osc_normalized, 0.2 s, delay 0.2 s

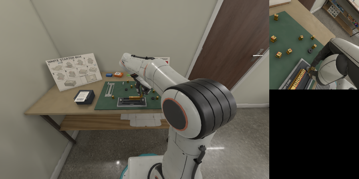R 548 74 106, -3 14 -99, 8 -99 -14, 0, tips 18 52 176, 23 82 177, 10 64 89, -14 60 79, -31 59 72. Base. Head -3 40. Camera 26 153 590, 77 -3 -64, -4 -100 0

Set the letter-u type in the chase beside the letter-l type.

[0.028, 0.150, 0.002, 0.005, 0.016, 0.459, 1.00, -0.009, -0.002, -0.001, 0.000, 0.000, 0.000, 0.000, 0.000, 0.000, 0.000, 0.000, 0.000, 0.000, 0.000, 0.000, 0.000, 0.000, 0.000, 0.000, 0.000]
